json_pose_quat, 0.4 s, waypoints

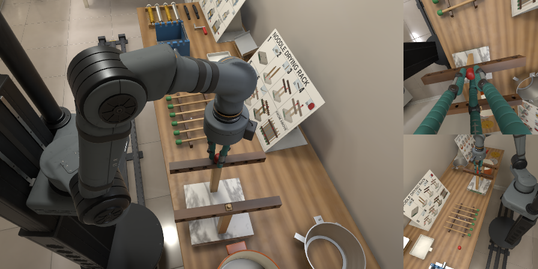R 439 55 255, -1 0 -100, 75 66 -1, 24. Base. Camera 384 -323 900, 1 58 -82, 100 4 3
{"arm": {"position": [0.439, 0.055, 0.255], "rotation": [0.003, -0.412, -0.911, 0.002], "gripper": 0.024}, "base": [0.000, 0.000, 0.000]}

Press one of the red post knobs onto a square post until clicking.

{"arm": {"position": [0.440, 0.056, 0.255], "rotation": [0.007, -0.412, -0.911, -0.001], "gripper": 0.046}}
